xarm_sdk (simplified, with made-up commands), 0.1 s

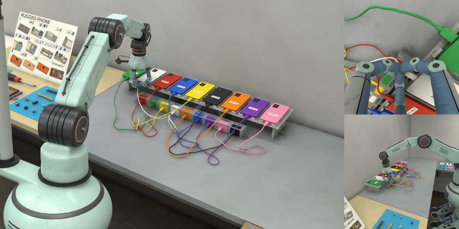R 583 139 82, -12 0 -99, 99 -4 -12, 1, tips 0 -9 135, 8 1 132, -7 0 132. Base. Camera -874 -842 1019, 74 41 -53, 48 -87 0
arm.set_servo_cartesian([582.9, 138.8, 82.1, -173.4, 0.2, 88.0])
arm.set_gripper_position(3)
arm.move_thumb(0.0, -9.3, 134.7)
arm.move_index(8.1, 0.9, 132.4)
arm.move_middle(-7.3, -0.3, 132.4)
base.move(0.0, 0.0, 0.0)

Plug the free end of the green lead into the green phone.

arm.set_servo_cartesian([583.4, 138.7, 82.1, -173.5, 0.1, 88.0])
arm.set_gripper_position(0)
arm.move_thumb(0.0, -3.7, 129.7)
arm.move_index(1.8, 1.0, 129.0)
arm.move_middle(-0.7, 0.0, 129.1)
